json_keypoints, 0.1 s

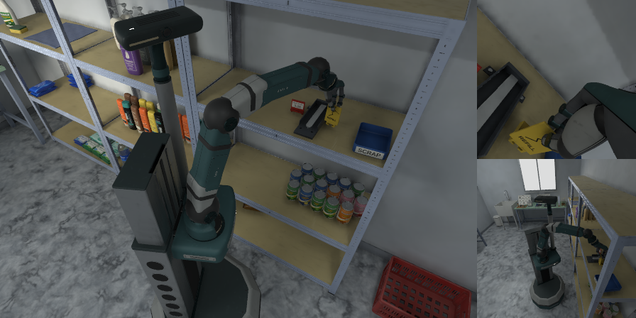R 500 394 120, 23 -3 -97, 58 81 11, 0, tips 16 34 124, 22 47 125, 4 49 125. Base. Camera 270 -601 768, -10 72 -69, 99 12 -2
{"arm": {"points": [473.2, 396.9, 237.2, 494.6, 385.6, 119.3, 506.2, 401.7, 121.5], "thumb": [15.8, 34.2, 123.6], "index": [22.2, 47.4, 124.7], "middle": [4.3, 49.1, 124.7]}, "base": [0.0, 0.0, 0.000]}

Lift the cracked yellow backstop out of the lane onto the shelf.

{"arm": {"points": [478.0, 398.5, 212.1, 499.1, 386.2, 94.2, 510.6, 402.4, 96.3], "thumb": [19.2, 51.4, 117.6], "index": [19.4, 35.8, 119.2], "middle": [4.6, 43.9, 122.7]}, "base": [0.0, 0.0, 0.001]}
